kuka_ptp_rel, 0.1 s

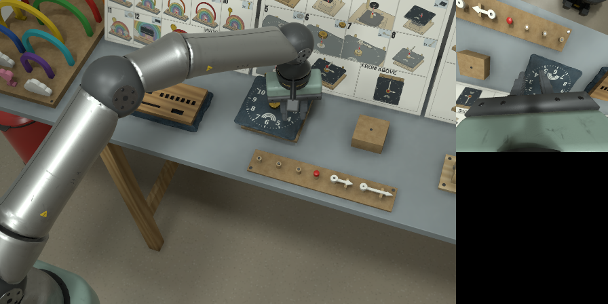R joints 19 57 -22 61 20 66 118, 625 -333 106, 0 0 -100, -38 93 0, 28. Torso joints 514. Camera -97 -570 1150, 47 27 -84, 37 -93 -9

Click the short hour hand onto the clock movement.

PTP_REL {A1 1.05, A2 -0.28, A3 0.78, A4 0.43, A5 -0.71, A6 -0.37, A7 -4.48}
